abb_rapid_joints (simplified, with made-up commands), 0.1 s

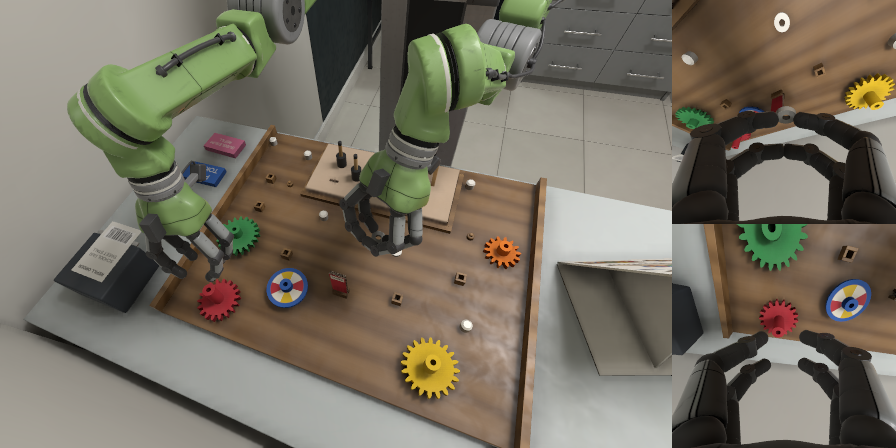R joints 2 31 45 27 38 -108 -70, 709 -205 135, 24 6 -97, -21 98 1, 34, tips 18 -25 146, 18 25 146, -18 24 146, -18 -24 146. L joints -14 -1 50 73 146 119 36, 594 40 149, 38 -21 -90, 49 87 0, 14, tips 18 17 131, 18 -13 131, -18 -6 128, -18 7 128. Torso joints 710. Base. Camera 838 122 596, -48 -26 -84, -35 93 -9
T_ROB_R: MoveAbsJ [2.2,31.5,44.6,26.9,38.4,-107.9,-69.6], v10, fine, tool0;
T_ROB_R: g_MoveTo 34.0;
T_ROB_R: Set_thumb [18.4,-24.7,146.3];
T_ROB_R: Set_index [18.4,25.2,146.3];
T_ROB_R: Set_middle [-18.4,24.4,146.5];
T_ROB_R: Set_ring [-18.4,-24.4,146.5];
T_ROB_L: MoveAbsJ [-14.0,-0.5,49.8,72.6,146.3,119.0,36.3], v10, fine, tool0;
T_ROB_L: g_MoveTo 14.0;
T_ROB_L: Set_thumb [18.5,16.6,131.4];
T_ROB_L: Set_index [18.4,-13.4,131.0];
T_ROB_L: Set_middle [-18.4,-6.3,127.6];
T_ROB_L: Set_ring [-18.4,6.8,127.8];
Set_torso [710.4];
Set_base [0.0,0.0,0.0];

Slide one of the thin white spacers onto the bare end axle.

T_ROB_R: MoveAbsJ [2.2,39.1,33.1,24.4,34.4,-98.3,-76.9], v500, fine, tool0;
T_ROB_R: Set_thumb [18.4,-24.8,146.2];
T_ROB_R: Set_index [18.4,25.3,146.3];
T_ROB_R: Set_middle [-18.4,25.5,146.0];
T_ROB_R: Set_ring [-18.4,-24.5,146.1];
T_ROB_L: MoveAbsJ [-13.1,-15.2,56.1,84.1,144.6,125.6,28.8], v600, fine, tool0;
T_ROB_L: g_MoveTo 0.0;
T_ROB_L: Set_thumb [18.4,10.2,127.5];
T_ROB_L: Set_index [18.4,-3.9,125.7];
T_ROB_L: Set_middle [-18.4,-4.2,126.4];
T_ROB_L: Set_ring [-18.4,4.7,126.5];
Set_base [-0.1,0.1,0.0];
